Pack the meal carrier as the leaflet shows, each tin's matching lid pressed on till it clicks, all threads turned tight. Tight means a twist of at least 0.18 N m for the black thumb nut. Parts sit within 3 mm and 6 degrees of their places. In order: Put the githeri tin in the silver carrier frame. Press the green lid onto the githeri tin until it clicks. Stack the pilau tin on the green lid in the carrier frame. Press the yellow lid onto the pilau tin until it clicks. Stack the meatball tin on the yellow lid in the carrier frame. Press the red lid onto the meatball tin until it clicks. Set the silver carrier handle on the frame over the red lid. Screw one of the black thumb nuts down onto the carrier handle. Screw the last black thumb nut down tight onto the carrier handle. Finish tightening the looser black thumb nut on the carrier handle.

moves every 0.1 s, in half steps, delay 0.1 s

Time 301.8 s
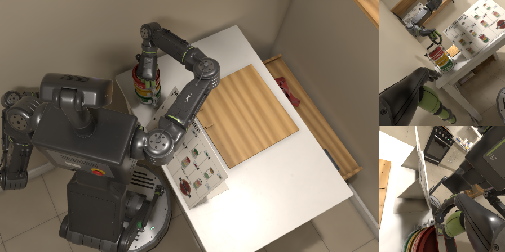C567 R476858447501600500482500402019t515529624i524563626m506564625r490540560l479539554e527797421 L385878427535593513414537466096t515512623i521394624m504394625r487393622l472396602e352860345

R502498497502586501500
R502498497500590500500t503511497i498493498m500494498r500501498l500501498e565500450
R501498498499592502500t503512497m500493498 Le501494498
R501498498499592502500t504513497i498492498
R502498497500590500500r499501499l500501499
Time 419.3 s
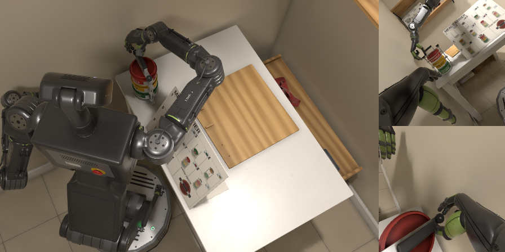C567 R458859484500600500413500550033t515523624i524571626m506570625r490541561l478539556e529791420 L385878427535593513414537466096t515512623i521394624m504394625r487393622l472396602e352860345

Rr500499503
R500498497500498500500r500500502
R501496498500468500500r500501501e491536506
R501496498500434500500r500501501
R502500497500416500500r500501501
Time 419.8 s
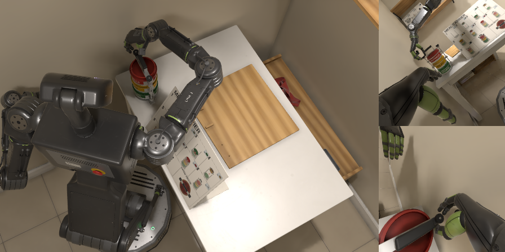C567 R458859484500600500407500536032t515523624i524570626m506570625r490540565l479539559e528794420 L385878427535593513413537466096t515512623i521394624m504394625r487393622l472396602e352860345

R501496498502410501500
R501500498502408501500
R500498497502412501500e391504536
R498498496500440500500
R500496497501474498500
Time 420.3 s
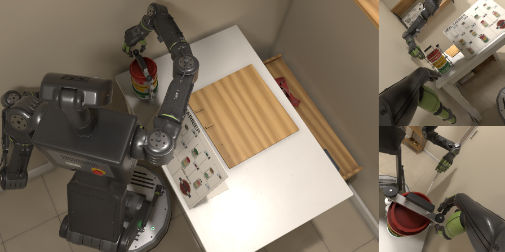C567 R458859484499600500409499458032t515523624i524570626m506570625r490540566l479539559e509803428 L385878428535593513414537466096t515512623i521394624m504394625r487393622l472396602e352861345

hold
hold
hold
hold
hold
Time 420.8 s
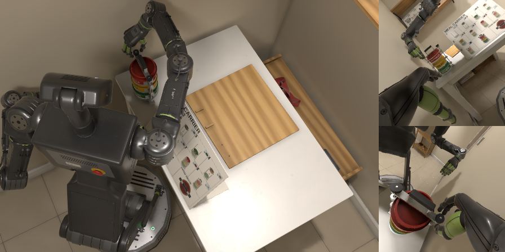C567 R458859483500600500412500453032t515523624i524570626m506570625r490540566l479539559e504803430 L385878427535593513414537466096t515512623i521394624m504394625r487393622l472396602e352860345

hold
R501498498
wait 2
Rt500503500i500494499m500496500
Rt500512500i500487499m500488500
hold
